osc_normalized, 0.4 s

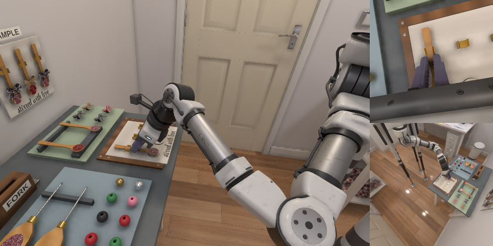R 731 245 28, 51 21 -84, 38 -93 0, 11. Base. Camera 387 598 452, 38 -73 -57, -86 -50 7

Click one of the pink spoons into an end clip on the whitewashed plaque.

[-0.001, 0.001, 0.018, 0.000, 0.000, 0.000, 1.00, 0.000, 0.000, 0.000]
